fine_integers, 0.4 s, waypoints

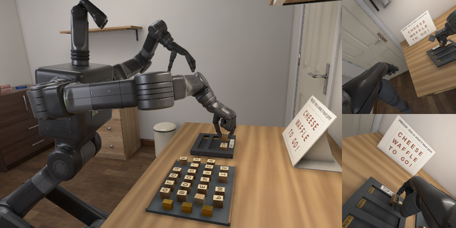R 580 21 65, 0 0 -100, 98 -18 0, 9, tips 15 30 124, 16 63 125, 7 45 63, -10 43 56, -22 42 51. L 390 320 282, 0 0 -100, -100 0 0, 96, tips 15 12 123, 21 -106 124, 4 -106 125, -13 -107 122, -28 -104 102. Base. Camera 508 -850 406, -14 95 -28, 99 14 -5
57983,2120,6485,24077,20141,-20,940,1519,2961,12394,1634,6306,12511,687,4496,6265,-1006,4321,5575,-2190,4214,5098,39002,32005,28246,22195,-22203,5,9600,1505,1203,12307,2108,-10566,12423,400,-10620,12530,-1252,-10690,12154,-2812,-10437,10222,0,0,0

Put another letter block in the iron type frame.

57978,2042,4148,24101,20085,37,0,1725,4158,12097,1710,5110,12213,686,4499,6257,-1019,4351,5557,-2135,4142,5121,39018,32036,28222,22205,-22213,6,9600,1505,1203,12307,2108,-10566,12423,400,-10620,12530,-1252,-10691,12154,-2812,-10437,10222,10,89,0
